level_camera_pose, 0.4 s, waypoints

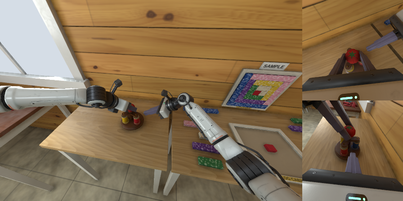R -30 468 438, -74 62 26, 33 0 95, 0. L -124 424 440, 28 77 57, 90 0 -44, 55. Base. Camera 549, 0 64 77, 100 0 0
R492617360426562526533500595000 L469606360528577557590500456055 B500500500

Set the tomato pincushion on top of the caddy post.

L469607360528577557590500456070
